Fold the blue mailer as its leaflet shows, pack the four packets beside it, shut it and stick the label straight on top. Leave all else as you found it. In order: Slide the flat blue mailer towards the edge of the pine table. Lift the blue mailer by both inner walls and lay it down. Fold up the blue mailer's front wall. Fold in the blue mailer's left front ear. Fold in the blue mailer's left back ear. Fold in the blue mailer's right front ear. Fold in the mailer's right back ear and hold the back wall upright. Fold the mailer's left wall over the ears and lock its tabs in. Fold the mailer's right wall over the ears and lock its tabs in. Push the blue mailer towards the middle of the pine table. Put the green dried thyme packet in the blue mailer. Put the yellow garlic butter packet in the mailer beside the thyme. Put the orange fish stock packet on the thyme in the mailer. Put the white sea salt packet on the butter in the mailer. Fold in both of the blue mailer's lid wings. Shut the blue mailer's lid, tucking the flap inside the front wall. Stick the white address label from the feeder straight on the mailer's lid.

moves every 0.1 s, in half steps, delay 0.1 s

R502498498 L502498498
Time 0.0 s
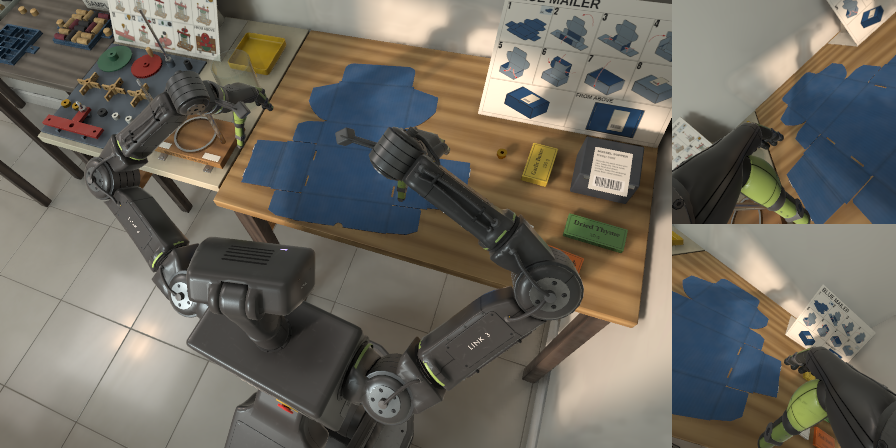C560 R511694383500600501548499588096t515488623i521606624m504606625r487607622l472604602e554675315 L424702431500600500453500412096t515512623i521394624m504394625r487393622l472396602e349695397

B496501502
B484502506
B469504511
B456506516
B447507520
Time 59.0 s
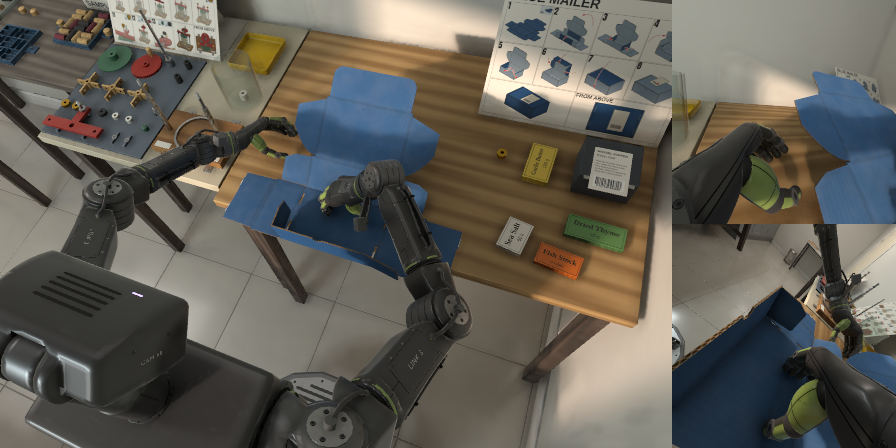C560 R473744391503600505407501537076t515501625i521593625m504592625r488593622l472594607e515703312 L435740447580558484462529412050t515486624i521421625m504421625r488420622l472418609e358688374

L555494467496500500500
Rm499500501 L540480460486500502500
L508468462478500505500
L490468459469500508500
L490474454461500510500
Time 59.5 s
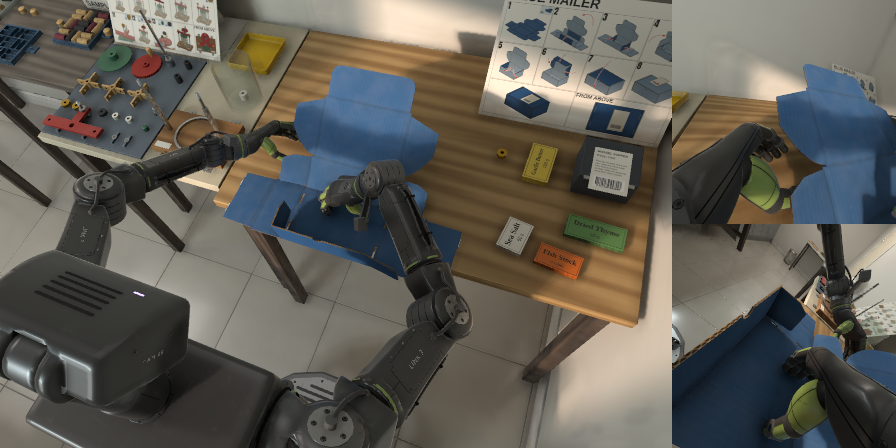C560 R473744391502600505407500537076t515501625i521593625m504592625r488593622l472594607e515703312 L443737440579557480462522410050t515486624i521421625m504421625r488420622l472418609e354682374

Ri500501501 L494480453457500507500t501500501
L503486449460500501500
L515494451462498496500
L524498453465498493500
L535502460477498490500t502503500
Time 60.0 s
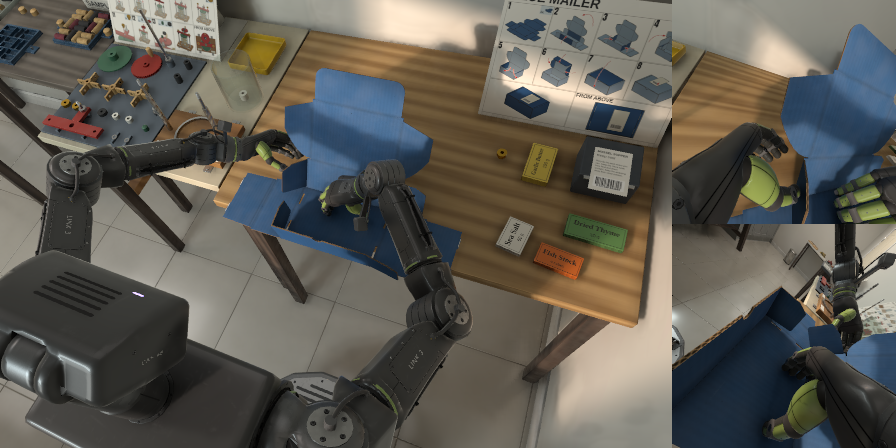C560 R473743391503600505407500537076t515501625i521592626m504592625r488593622l472594607e515703312 L442732427578550461462488408048t514484625i521421625m504421625r488420622l472418609e351668376

L541502468488498487500t502503500
Rm499501501 L527502482
hold
Li500500501
Ri501501499
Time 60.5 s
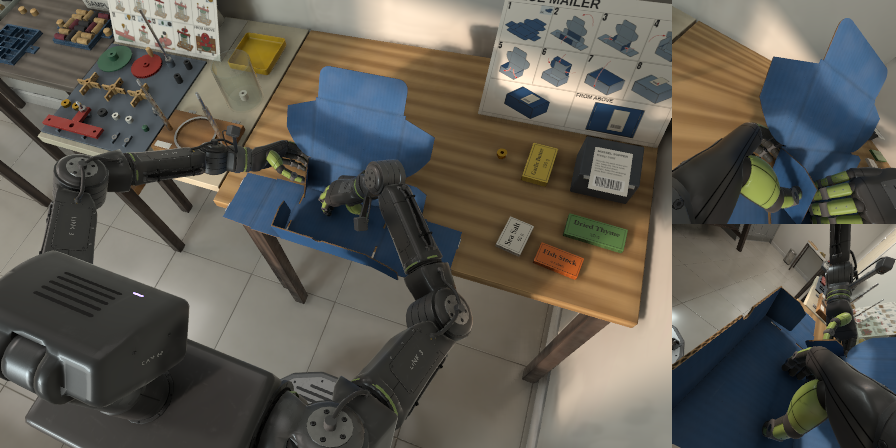C560 R473743391502600505407500537076t515501625i521592626m504592626r488593622l472594607e515703312 L449732419582537456462477410051t516487625i521421625m504421625r488420622l472418609e352671376

L501500497t500494500i500506500m500506500r500506500l500505500
L504500494t500488500i500512500m500512500r500512500l500511500
L508500493502500499500t499488500i500509500m500512500r500512500l500511500
L509498490504500498500t500488500i500498500m500512500r500512500l500511500
L507500491t500489499m500502500r500506500l500505500
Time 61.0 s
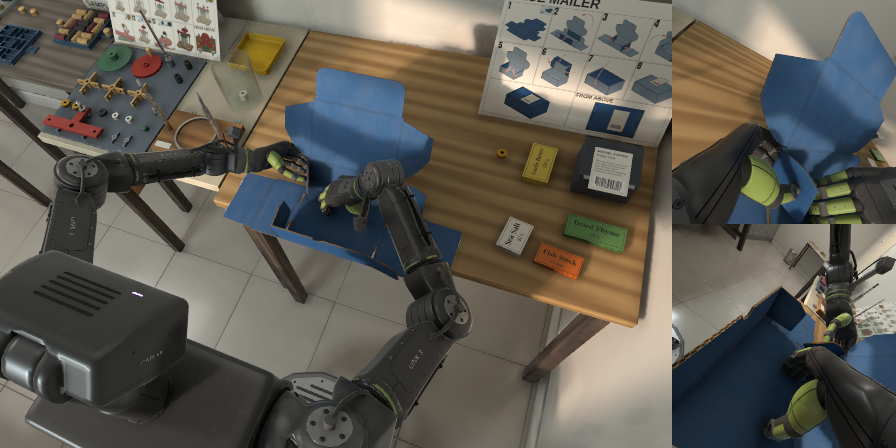C560 R473744391503600505407501537076t515501625i521592625m504592625r488593622l472594607e515703312 L450732419582537456462477410035t515479625i521427626m504431625r488430622l472428609e352672376

L507500491502500499500t501494498i500508498m500501499l500503500
Ri500501500 L509500490504500498500t501489496i500514498m501504498r500501499
L509500490t502486495i500517497m501507497r500502499
Rm499502501 L508502493503500501500i500510498m500507498
L508500493504500500500t501489497i500509498m500507498r500502499l500503500
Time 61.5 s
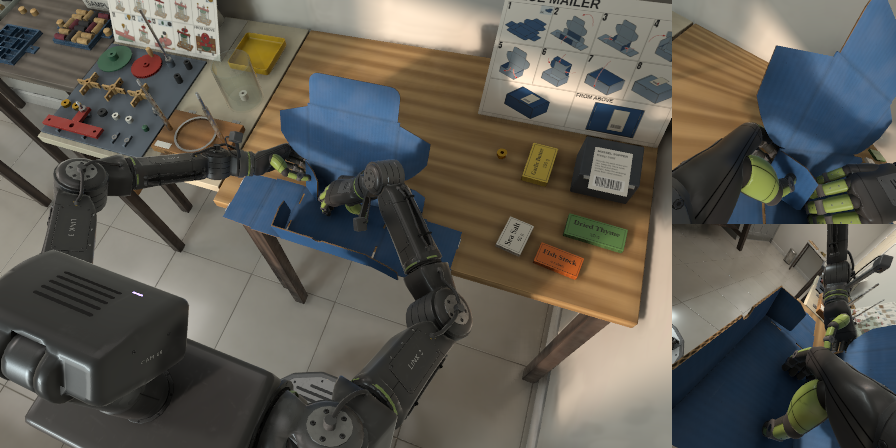C560 R473744391503600505407501537076t515501625i521592625m504592625r488593622l472594607e515703312 L451733417582538457462480410017t516467622i521433625m504435624r488437621l472433610e351673376

L508500493i500508498m500507498l500504500
L506500493502500499500t500495499i500508499m500506499l500504500
Ri500501501m500502501 L506502493504502498500t500495499i499507499m500505499l500504500
Lt500495498m500504499
Rm500503501 L507502495502500499500t500494498i500506498m500505499l500503500
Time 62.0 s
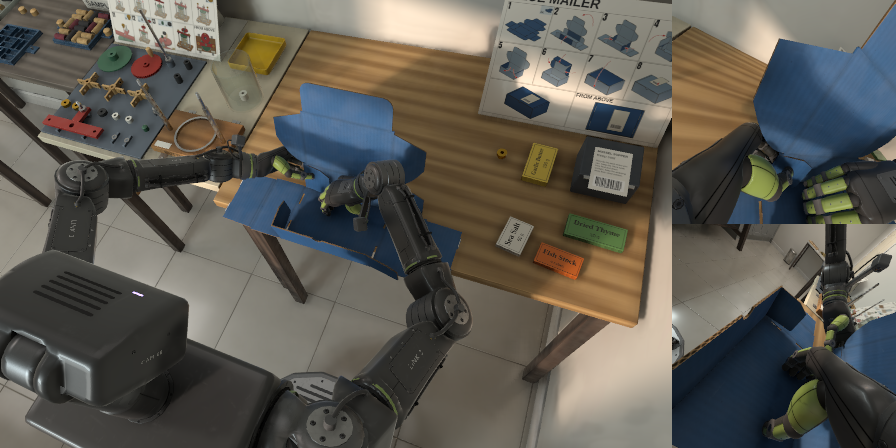C560 R473744391503600505407501537076t515501625i521592625m504592625r488593622l472594607e515703312 L453733416582539458462482409003t516459621i521441623m504442623r488438621l472437610e351675375

hold
Li500506498l500502500
hold
Lt500495499i499505499
Rt500504499i500497499m500496500r500495500l500495502 Lt500497500i500504500m500503500
Rt500510500i500491500m500489500r500489500l500489502 Lt500499500i500501500m500501500
Rt500511500i500489500m500488500r500489500l500489501 L505500496498502501500t500501500i500499500m500499500r500499500l500498500
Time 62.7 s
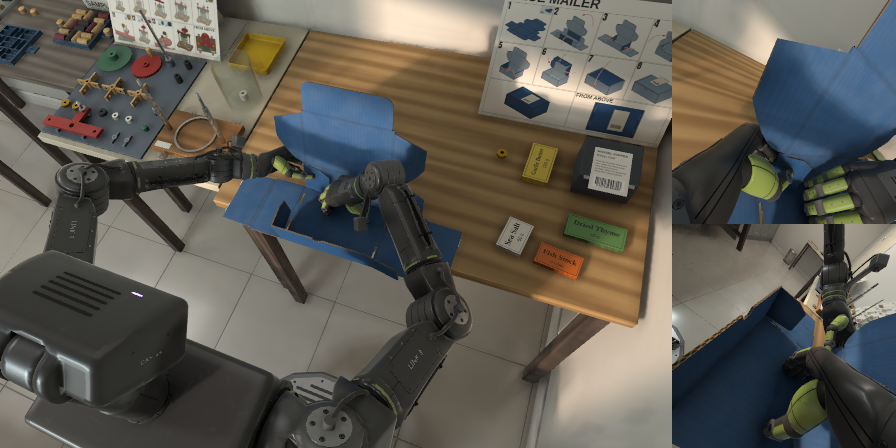C560 R473743391503600505407500537075t515502625i521592626m504592625r488592622l472593608e515703312 L453733416583539459462484409002t516460621i521442624m504443623r488438621l472442610e351676375

Rt500504500i500497500m500498500r500496500l500497500 L503498497496502502500t500503499i500497499m500497499r500496500l500496500
Rt501520498i499487500m500495499r500499500l500501500 L498496496496500502500t500505500i500495500m500495500r500494500l500494500
Rt503537491i499476498m500491498r500498500l500499500 L493496499496500502500t499522502i500481501m500485501r500484501l500483500
Rt504545486i499469497m500486498 L487494501496500502500t500538502i500467500m501467500r500477501l500474500
Rt504535486i500469495m500485498 L481492506496500502500t500538500i500467498m501468499
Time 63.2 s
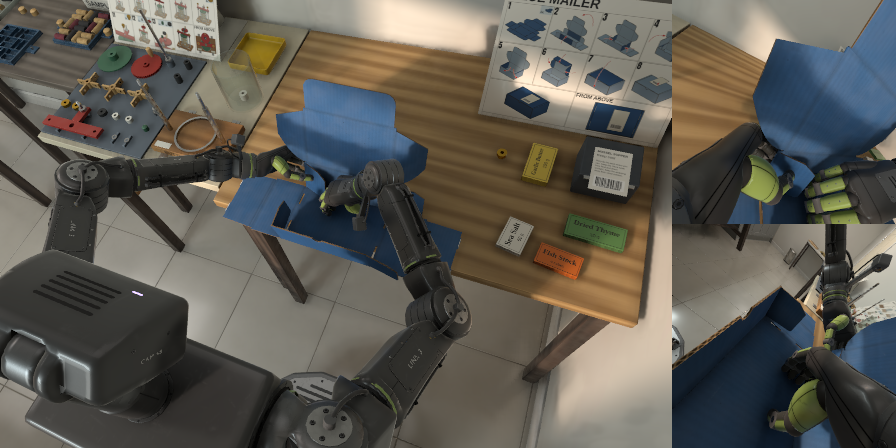C560 R472744391503600505407501537045t515524623i521587625m504582624r488582622l472584610e515703312 L452733416582538457462481410018t515467622i521433625m504435624r488431621l472434610e351674375

Rt498472507i501501501m500503502 L474492506496500502500t500518500i500483499m500483500r500488500l501488499
Rt497462511i501512502m500507502 L476494510495500504500t500501501i500495500m500499501r500495500l501496499
Ri501520504 L488496507i500506501m500502501l500496499
Rt499484502i501520503m500508502 Lt501483501i500514502m500505501
Rt499490501i500520502 Lt501470498i500521501m500507500
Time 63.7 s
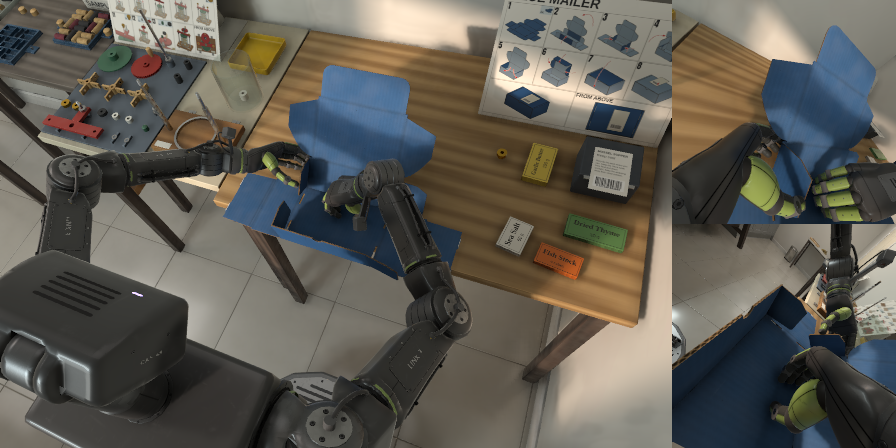C560 R474744391504600504407502537036t516521624i521568624m504576624r488580622l472582609e515703312 L447732418581538456462477410075t515497625i521405625m504409625r488411622l473410609e350670376

R500498500500500500500t500497500i500522501m500505501 Lt502463494i500522499m500510499
Ri500523501m500505501 Li500517498m500508499r500505500l500505501
R497502499t500502500i500514500m500501500 Lt502476491i500522495m500517498r500517500l500517501
Ri500497500m500498500 Lt501484493i500519495m500517498r500521500l500520500
Ri500491500 Lt501488495i500517496m500515498r500517500l500516499
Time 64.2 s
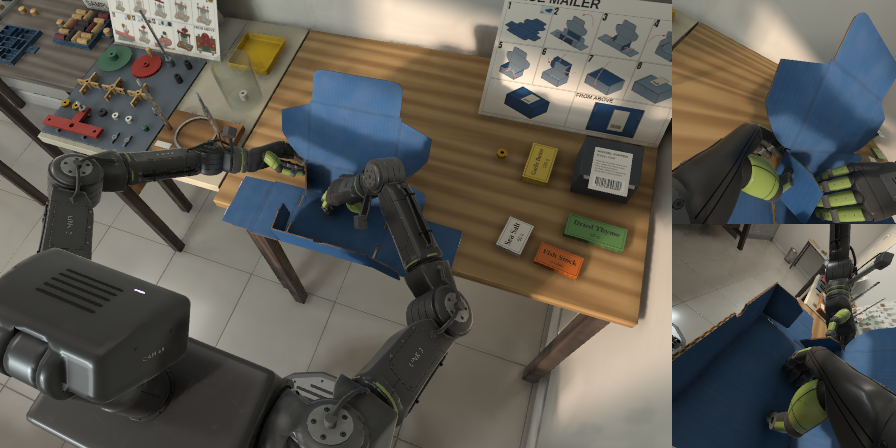C560 R473743392503600504407502537058t515513624i521590625m504582626r488580622l472582609e515703312 L447732419581538456462477410021t517460620i521428625m504419624r488413622l472412610e350670376

Ri500488500 Li500513497m500509499r500511500l500509499
Ri500490500 Lt500499501i500509499r500508500l500507500
Ri500491500 Lt499505503i500506499m500501501r500506500l500506500
Ri500492500 Lt499508504i500504500m500499502r500505500l500505500
Lm500500502r500504500l500504500
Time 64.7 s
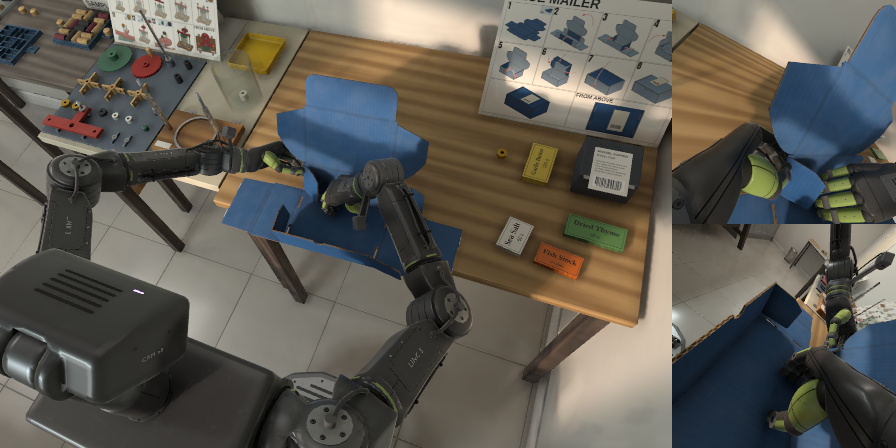C560 R473743392504600505407502537051t515514625i521581625m504580626r488580622l472582609e515703312 L447732419581538456462477410001t517455619i521438624m504438623r487437622l472435609e350670376

Ri500496500 Lt500505502i500502500
Lt500503501r500503500l500503500
hold
Ri500499500 Lt500503501
Ri500499500 Li500501500
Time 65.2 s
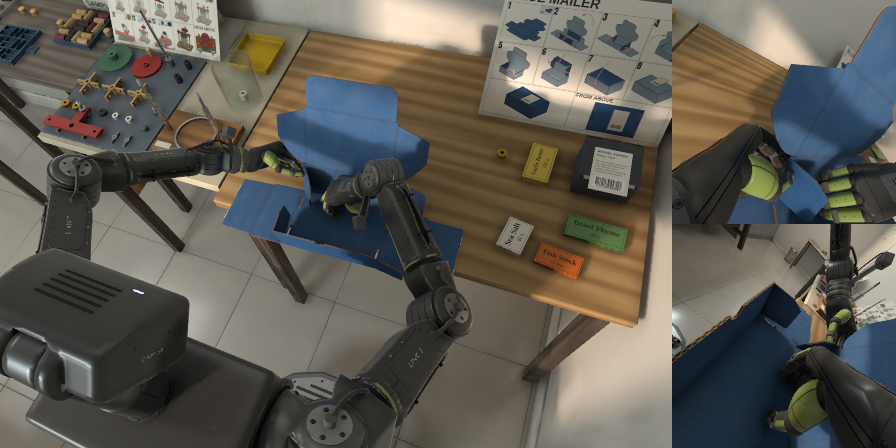C560 R473743391504600505407502537049t515514625i521577625m504580626r488580622l472582609e515703312 L447732419581538456462477410008t516462622i521439625m504438625r487442622l472440609e350670376

Ri500501500 Lt501503501
hold
Lt501502501
Ri500501500 Lt500502501
R503498497i500502500 L497498503501500502500t500502501
